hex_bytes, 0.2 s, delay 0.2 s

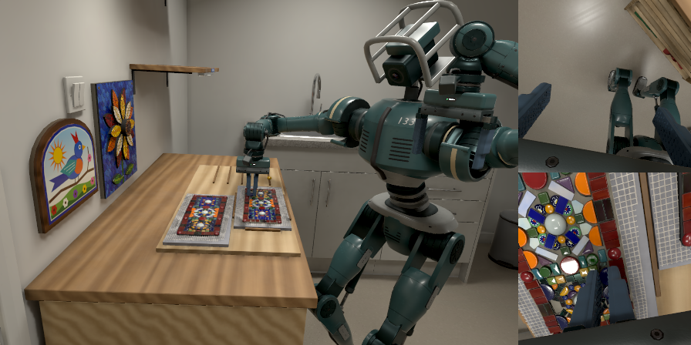R -4 408 1102, 0 100 0, -100 0 -1, 9. L 373 142 647, 0 100 0, -55 0 84, 110. Base. Camera 449, 2 29 96, 100 -5 0

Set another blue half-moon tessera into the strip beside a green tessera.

800800800800800800FEE800800800800800800000800800800
